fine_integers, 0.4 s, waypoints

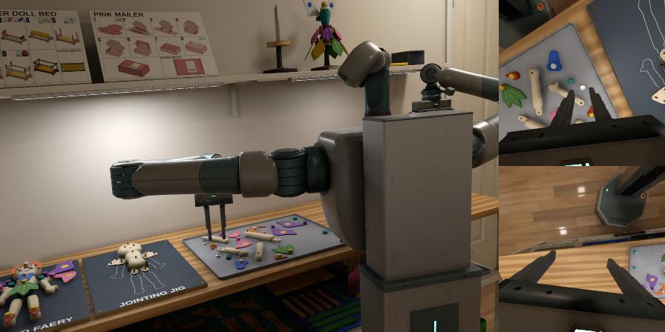R 419 -405 1111, 0 0 -100, 0 100 0, 128. L 463 401 867, 0 1 -100, 9 100 1, 36. Base. Camera -920 519 1356, 97 -18 -18, -19 -98 -8
41915,-40466,111105,-9,-31392,-2,12800,46332,40103,86657,1344,31341,110,3636,0,0,0

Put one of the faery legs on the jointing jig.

41939,-40505,111121,-6,-31393,-27,12800,46043,25552,85472,3973,31162,-64,3636,-1,-1,2
